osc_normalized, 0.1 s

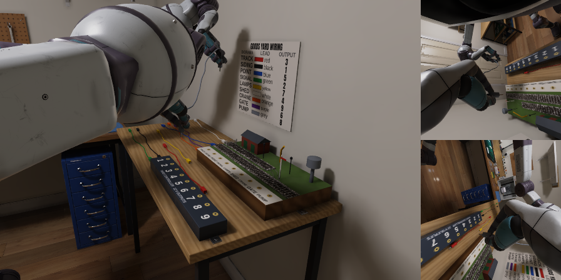R 653 -156 247, 54 26 -80, -43 90 0, 0, tips 23 45 153, 24 71 155, 9 56 79. L 861 26 393, 39 -48 -78, 80 59 4, 0, tips 20 -46 153, 24 -71 155, 8 -56 78. Base. Camera 417 -832 445, 41 85 -33, 90 -43 1

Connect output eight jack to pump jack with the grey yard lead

[0.002, -0.084, -0.027, 0.004, -0.003, -0.006, 1.00, 0.000, 0.000, 0.000, 0.000, 0.000, 0.000, 0.000, 0.000, 0.000, 0.003, -0.149, 0.027, 0.000, 0.000, 0.000, 0.99, 0.000, 0.000, 0.000, 0.000, 0.000, 0.000, 0.000, 0.000, 0.000, 0.000, 0.000, 0.000]
